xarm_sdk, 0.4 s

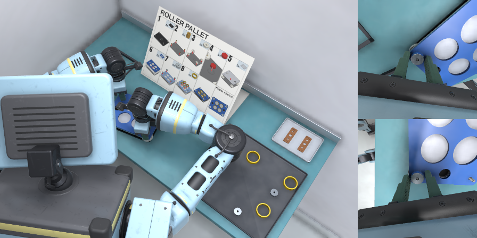R 454 -139 49, 0 0 -100, 100 0 0, 32. L 609 -12 50, 0 0 -100, -94 -33 0, 32. Base. Camera -142 -366 1231, 49 9 -87, 14 -99 -2
right.set_servo_cartesian([453.8, -138.7, 48.7, -179.7, -0.2, 90.3])
right.set_gripper_position(249)
left.set_servo_cartesian([608.8, -11.8, 49.9, -179.8, 0.0, -70.8])
left.set_gripper_position(249)
base.move(0.0, 0.0, 0.0)

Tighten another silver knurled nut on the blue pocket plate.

right.set_servo_cartesian([453.8, -138.8, 48.6, -179.7, -0.2, 90.3])
right.set_gripper_position(2)
left.set_servo_cartesian([608.7, -11.6, 49.7, -179.8, 0.0, -70.8])
left.set_gripper_position(2)
